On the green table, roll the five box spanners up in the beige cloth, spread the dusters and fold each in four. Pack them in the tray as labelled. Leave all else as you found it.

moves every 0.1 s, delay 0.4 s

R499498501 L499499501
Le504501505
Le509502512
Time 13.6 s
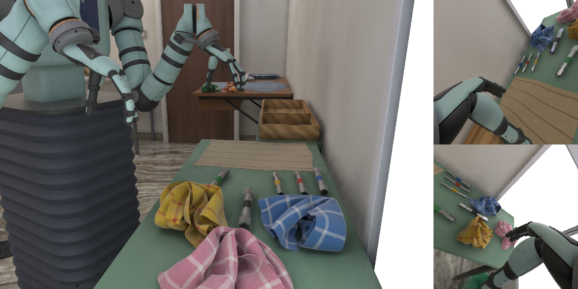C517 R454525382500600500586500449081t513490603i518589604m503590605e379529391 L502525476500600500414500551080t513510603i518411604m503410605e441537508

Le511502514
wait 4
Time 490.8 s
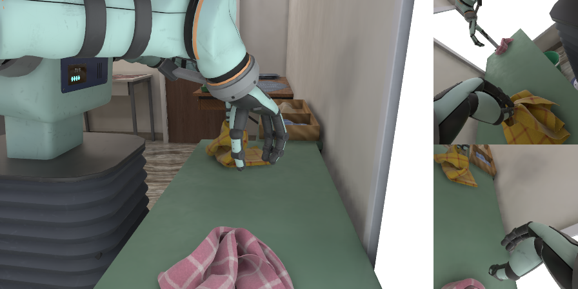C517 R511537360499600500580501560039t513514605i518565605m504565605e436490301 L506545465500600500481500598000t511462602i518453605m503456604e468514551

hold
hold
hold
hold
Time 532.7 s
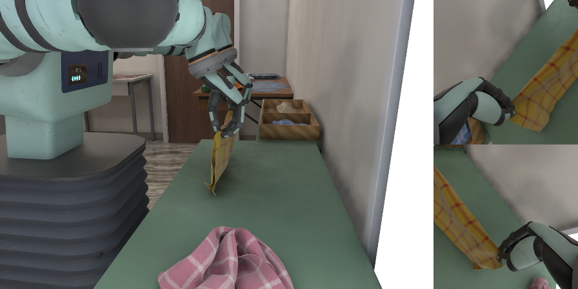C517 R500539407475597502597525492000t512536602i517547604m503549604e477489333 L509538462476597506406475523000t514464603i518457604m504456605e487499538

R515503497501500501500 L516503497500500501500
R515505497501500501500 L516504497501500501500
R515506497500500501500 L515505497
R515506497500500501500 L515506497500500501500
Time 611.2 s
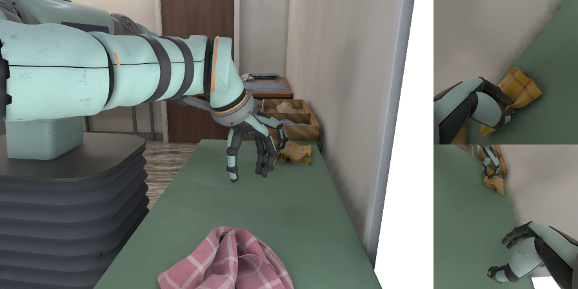C517 R511550381495600497580506560046t513510604i518569605m503569605e451501308 L536569471514599496404514526000t513463600i517451603m503449603e478511545

hold
Lt499510502i501491502m500494501
Lt499512502i501490502m500493502
L499499500t499513502i501490501m500493501
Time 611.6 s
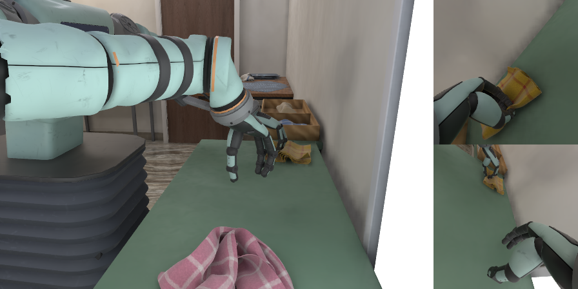C517 R511550381495600497580506560046t513510604i518569605m503569605e451501308 L536570471514599496405514526005t513468603i517451604m503449604e478511545

Lt499513502
Lt499511501i499500500
Lt499511501i500503500m500501500
Li500503500m500502500
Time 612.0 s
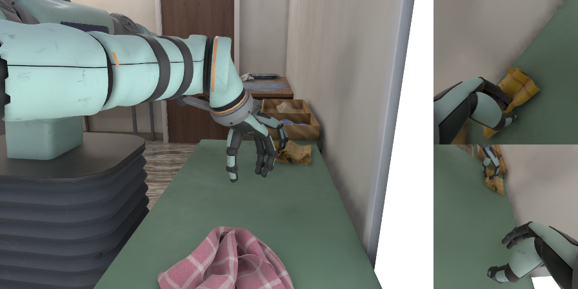C517 R511550380495600497580506560046t513510604i518569605m503569605e451502308 L537569470514599496405514526020t513474604i518441605m503442605e478511545

Lt500501501i500504500m500505500
Lt500499500i500502499m500501499
Lt501494499i500505499m500502499
Lt501489498i500507498m500503499
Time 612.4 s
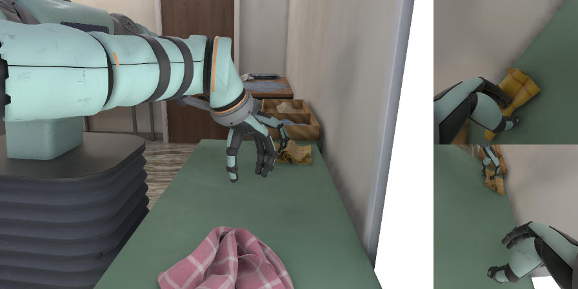C517 R511550380495600497580506560046t513510604i518569605m503569605e451502308 L537569470514599496404514526022t512478604i518443605m503443605e478511545

Lt501489497
Lt501492498i500504499
Lt500499500i500501500
Lt500497500i500503500m500502500
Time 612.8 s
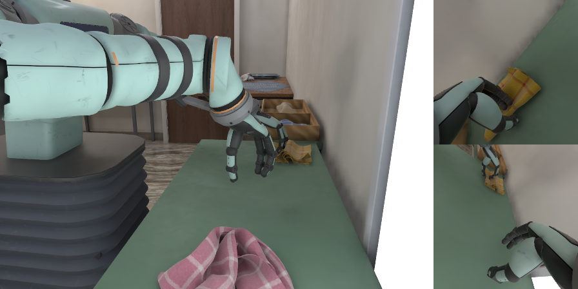C517 R511550381495600497580506560046t513510604i518569605m503569605e451502308 L536569471513599496404514526010t513471603i518450604m503446604e478511545

Lm500503499
Lt500496499i499503499
L500500500t500496499i499503499m500503500
Lm500503500
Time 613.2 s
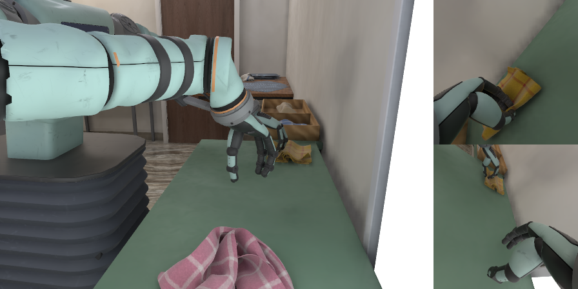C517 R511550381495600497580506560046t513510604i518569605m503569605e451501308 L536569471514599496405514526005t513467602i518452604m503447604e478511545

hold
hold
Lt501496499i500504499m500502500
Lt501495499
hold
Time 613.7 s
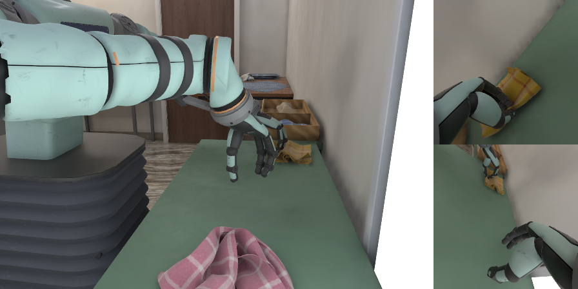C517 R511550381495600497580506560046t513510604i518569605m503569605e451501308 L537569471514599496405514526001t513466602i517453604m503450604e478512545

Lt501494498m500503499
Li500505498
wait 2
L499497500
L499493500
L499490500
L498489500
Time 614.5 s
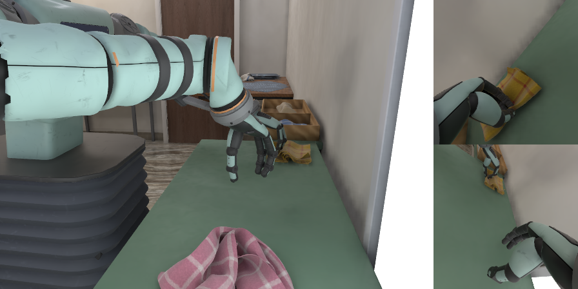C517 R511550381495600497580506560046t513510604i518569605m503569605e451502308 L536569471514599496405514526000t513465602i517454604m503453604e478512545

L498489500
L499489501
L499489500
L499489500
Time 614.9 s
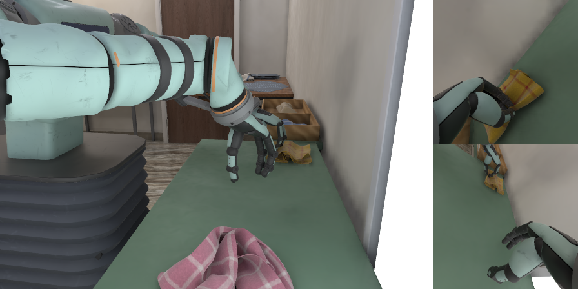C517 R511550381495600497580506560046t513510604i518569605m503569605e451501308 L536566471514599496405514526000t513465602i517454604m503453604e478510545

L502486500
L506482500500499500500
L508481500
L507481500500499500500
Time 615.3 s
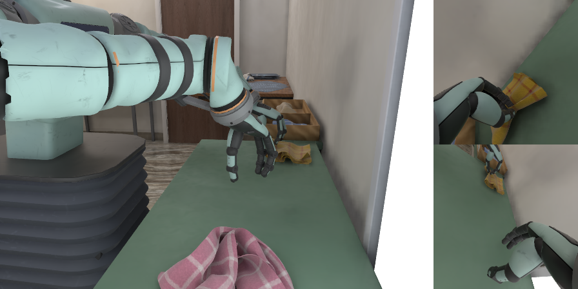C517 R511550381495600497580506560046t513510604i518569605m503569605e450501308 L536561471514599496404514526000t513465602i517454604m503453604e478507546

L507480500
L507482500500499500500
L504488499
hold
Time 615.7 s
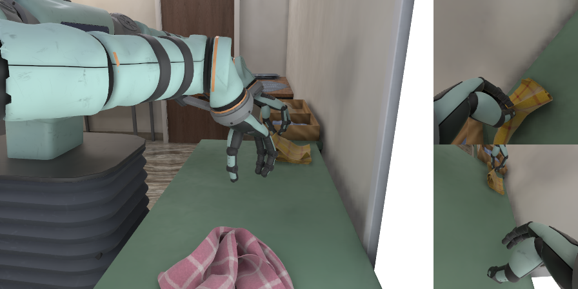C517 R511550381495600497580506560046t513510604i518569605m503569605e451501308 L540554471514599497404514525000t513465602i517454604m503453603e479503545

hold
hold
hold
hold
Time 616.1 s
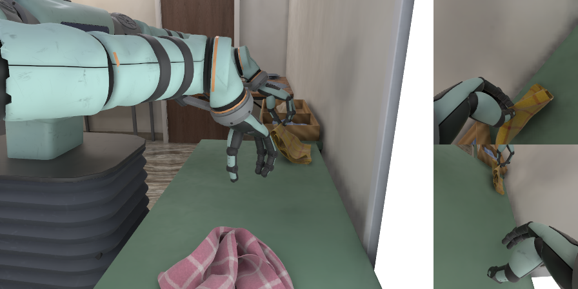C517 R511550381495600497580506560046t513510604i518569605m503569605e450501308 L542550471514599497404514524000t513465602i517454604m503454603e481501545

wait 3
L505488502
L512477503500499500500
L514473503500498500500
L514473503
L515473503500499500500
L514474505500498500500
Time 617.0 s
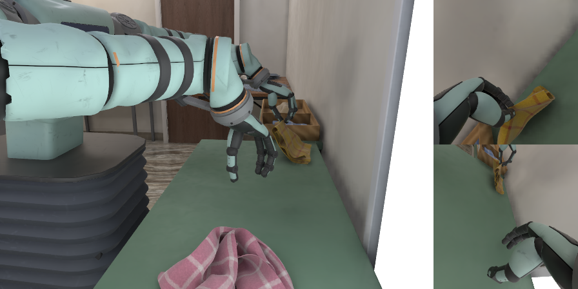C517 R511550381495600497580506560046t513510604i518569605m503569605e450501308 L545544471513599497404514523000t513465602i517454604m503454603e481498544

L512478512500498500500
L511481521500498499500
L511482525500498499500
L510483525500498500500
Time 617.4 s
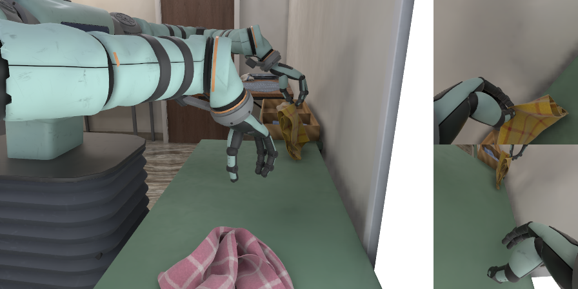C517 R511550381495600497580506560046t513510604i518569605m503569605e450501308 L552533474513599497403513521000t513465602i517454604m503454603e483493543

L510483524500497500500
L510483525
L510489530500499499500e491491507
L510496534
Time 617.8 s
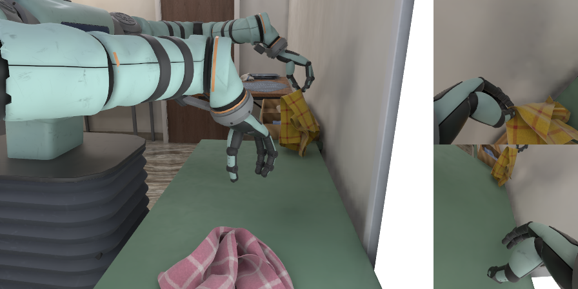C517 R511550381495600497580506560046t513510604i518569605m503569605e450501308 L557527483513599497403514518000t513465602i517454604m503454603e480489546

L510498536500499498500
L509499536
L509499536
L509499536500500499500
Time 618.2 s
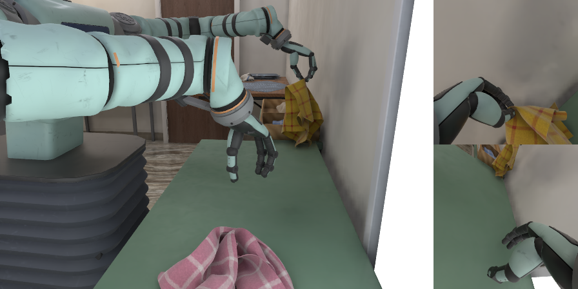C517 R511550381495600497580506560046t513510604i518569605m503569605e451502308 L562523496514599497402514516000t513465602i517454604m503454603e476485549

L510499536500500498500
L509500534
L507502528
L506506520
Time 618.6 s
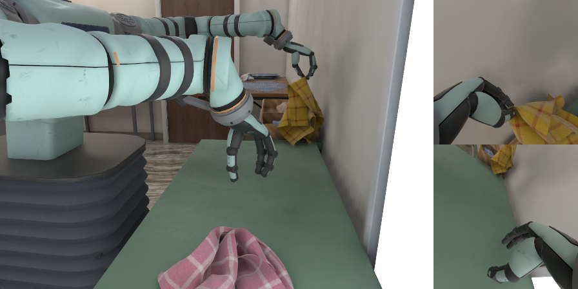C517 R511550381495600497580506560046t513510604i518569605m503569605e451502308 L567523515516599497403516516000t513465602i517454604m503454603e471484552

L505507516
L504507515
L503509509
L501511502
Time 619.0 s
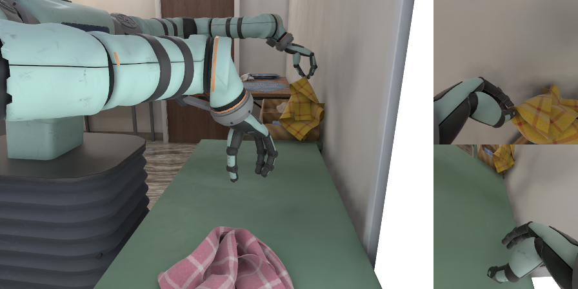C517 R511550381495600497580506560046t513510604i518569605m503569605e451502308 L571525525517599497403517516000t513465602i517454604m503454603e470486553

L500512499
L499511499
L499506499
hold
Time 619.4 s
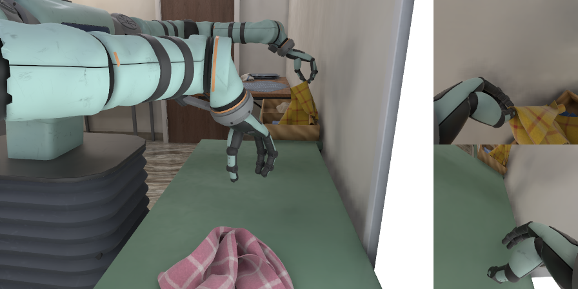C517 R511550381495600497580506560046t513510604i518569605m503569605e451502308 L573530530517599497403517516000t513465602i517454604m503454603e471488553

hold
hold
hold
hold
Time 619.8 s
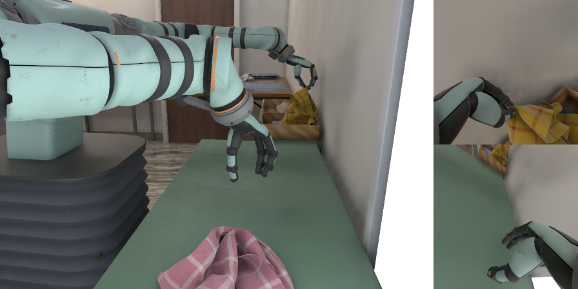C517 R511550381495600497580506560046t513510604i518569605m503569605e451502308 L573533530517599497403517515000t513465602i517454604m503454603e471490553

L498498499
hold
L499498499
hold
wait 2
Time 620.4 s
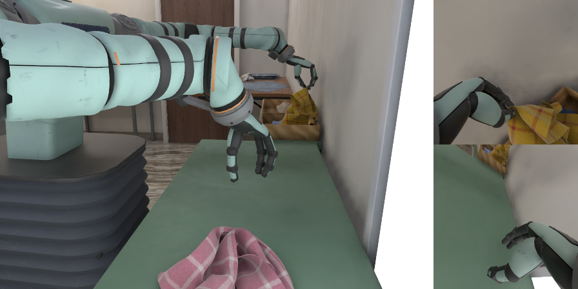C517 R511550381495600497580506560046t513510604i518569605m503569605e451502308 L573533529517599497403517516000t513465602i517454604m503454603e471490553

L496489499
L493479499
L492476500500500501500
L493476500
L493477500501500501500
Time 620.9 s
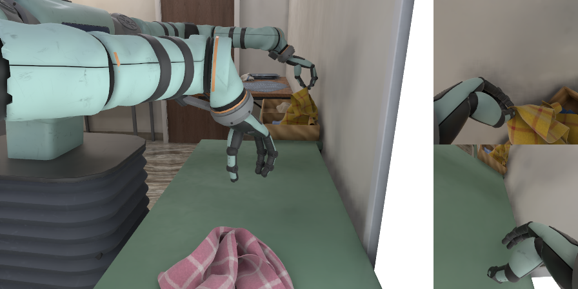C517 R511550381495600497580506560046t513510604i518569605m503569605e451502308 L572532529517599497403517515000t513465602i517454604m503454603e471489553

L493477500501500501500
L493477499500500501500
L493477499500500501500
L494476499
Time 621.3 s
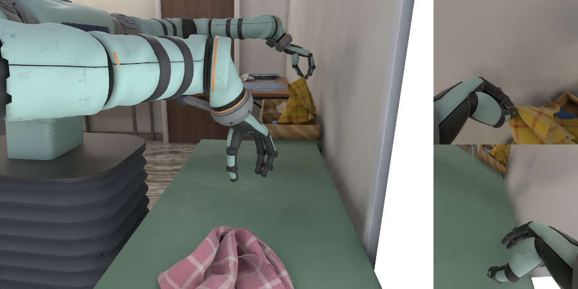C517 R511550381495600497580506560046t513510604i518569605m503569605e451502308 L569521530516599498402516516000t513465602i517454604m503454603e469484554

L496475499
L496474499
L496474499
L495475500
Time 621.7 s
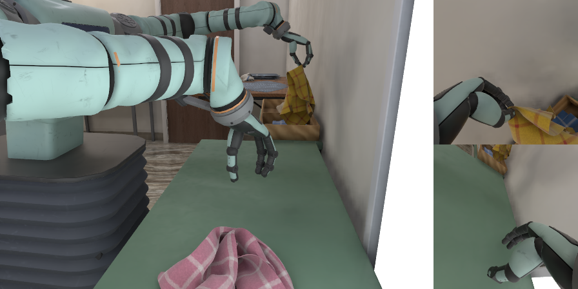C517 R511550381495600497580506560046t513510604i518569605m503569605e451502308 L567511529514599498402515516000t513465602i517454604m503454603e468481554

L495475499
L496475499
L496476499
L497485499
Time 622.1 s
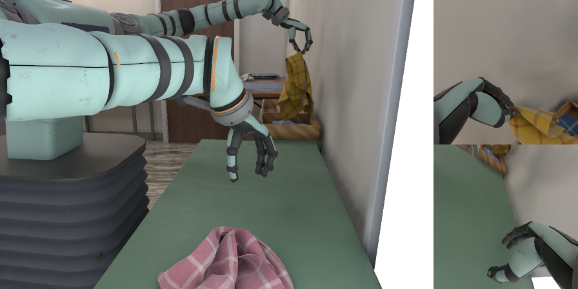C517 R511550381495600497580506560046t513510604i518569605m503569605e451502308 L566501529514599498402514515000t513465602i517454604m503454603e468478554

L498494499
hold
hold
hold
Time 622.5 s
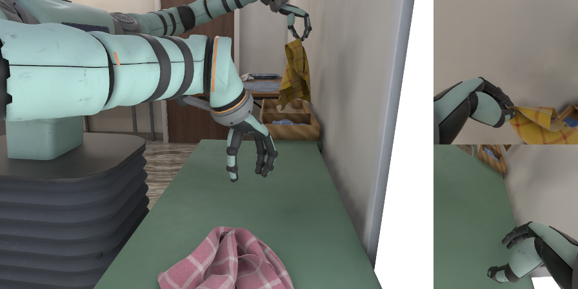C517 R511550381495600497580506560046t513510604i518569605m503569605e451502308 L565493529514599498402515516000t513465602i517454604m503454603e468476553

hold
hold
L494498485500503500500e501497499
L490498471500505500500
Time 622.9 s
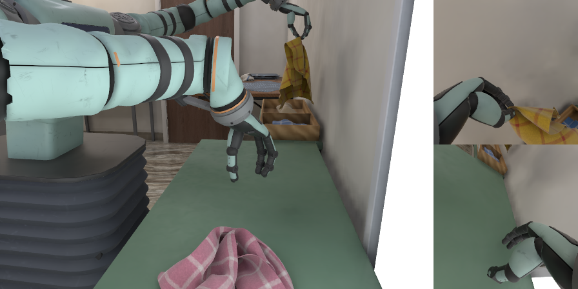C517 R511550381495600497580506560046t513510604i518569605m503569605e451502308 L565493529514599498402514516000t513465602i517454604m503454603e468476553

L488498467500505500500
L488498466500506500500
L488498467500506500500
L488499467499506501500
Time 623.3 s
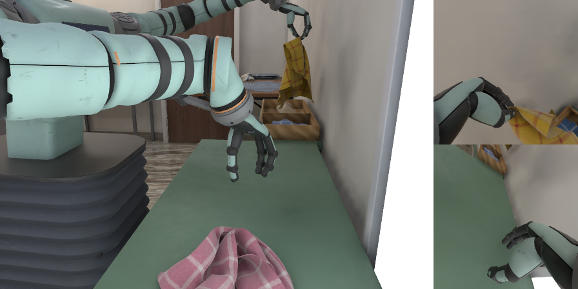C517 R511550381495600497580506560046t513510604i518569605m503569605e450501308 L562493521514599498403514520000t513465602i517454604m503454603e468474553

L488498467499506501500
L488498467500506500500
L488501468500506500500
L487504470499506500500
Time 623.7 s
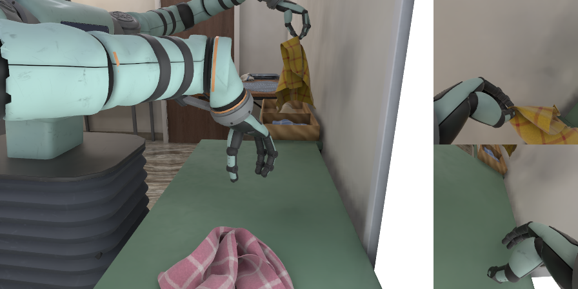C517 R511550381495600497580506560046t513510604i518569605m503569605e450501308 L558493508514599496405514528000t513465602i517454604m503454603e469474552

L487505471499506500500
L487506471500506500500
L487506471500505500500
L487505471500505500500
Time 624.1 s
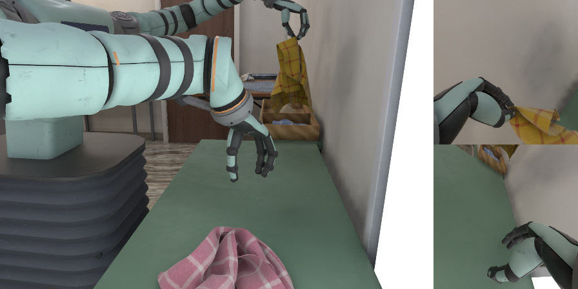C517 R511550381495600497580506560046t513510604i518569605m503569605e450501308 L553494494513599495408514536000t513465602i517454604m503454603e471475551

L487505470500506501500
L488505473500506501500
L492502484
L497499495499501500500
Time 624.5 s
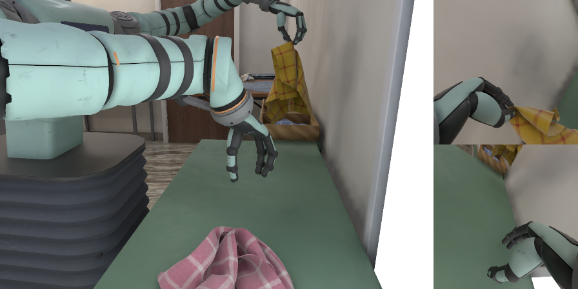C517 R511550381495600497580506560046t513510604i518569605m503569605e450501308 L547498480513599494412514545000t513465602i517454604m503454603e475476549

hold
hold
hold
hold
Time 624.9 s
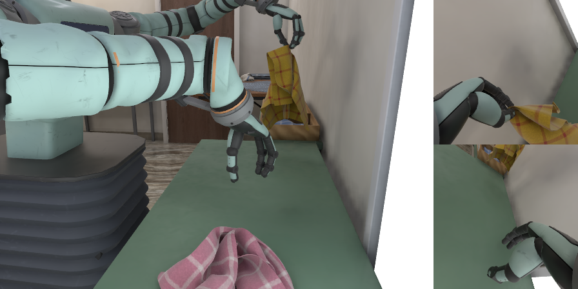C517 R511550381495600497580506560046t513510604i518569605m503569605e450501308 L545499474512599493413514548000t513465602i517454604m503454603e478477547

L499499500
hold
hold
hold
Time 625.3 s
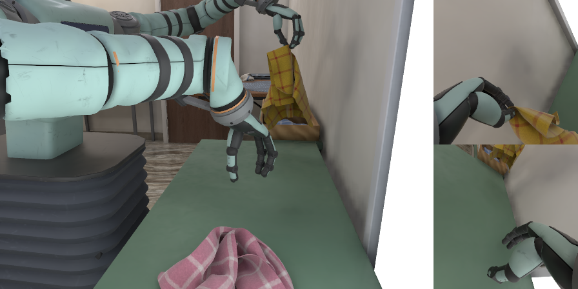C517 R511550381495600497580506560046t513510604i518569605m503569605e450501308 L545499474512599493413514548000t513465602i517454604m503454603e478477547

hold
hold
hold
hold
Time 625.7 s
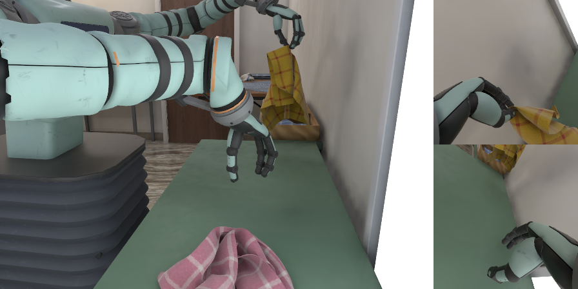C517 R511550381495600497580506560046t513510604i518569605m503569605e450501308 L545499474512599493413514548000t513465602i517454604m503454603e478477547

hold
R499496495500502499500 L500506503498499503500
R498493490500504499500 L502514505497497507500
R498491489501504499500 L503516506496496508500
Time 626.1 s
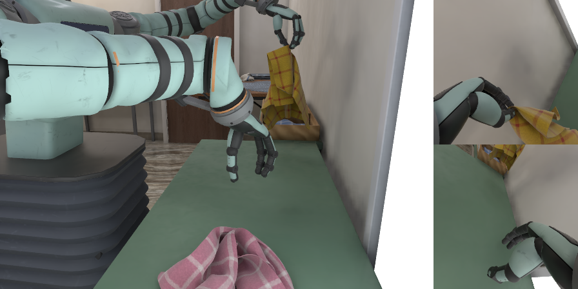C517 R511550381495600497580506560046t513510604i518569605m503569605e450501308 L545499474512599493413514548000t513465602i517454604m503454603e478477547

R498491489501505499500 L502516506496497508500
R498492489500505499500 L502516506496497508500
R499492488500504499500 L502516504496497508500
R499492487501505500500 L497512493498498505500
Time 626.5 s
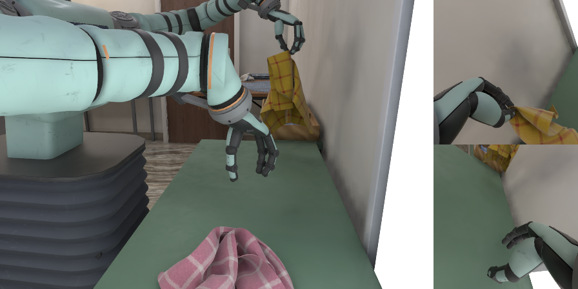C517 R511548377497600498583504556046t513510604i518569605m503569605e448499307 L546506476502599488410507544000t513465602i517454604m503454603e478479547

R499493486501506499500 L492508481499499502500
R498493485500505499500 L489505476
R498493486500505499500 L489505476499500500500e509501492
R498493486500506499500 L489506476
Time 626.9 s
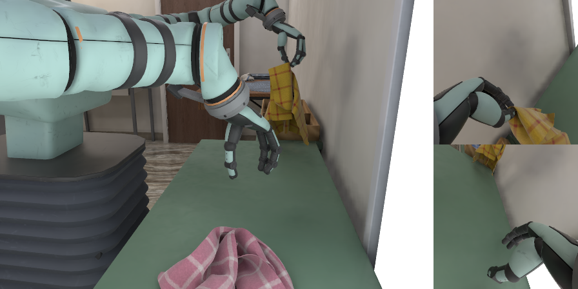C517 R511545371497600499587503549046t513510604i518569605m503569605e444496304 L546513474493598484409500541000t513465602i517454604m503454603e479482547

R499493486500506499500 L490506477499500500500
R499493486501506499500 L490506477498501501500
R499493486501505499500 L489507476
R498495489500505499500 L489510477499500500500
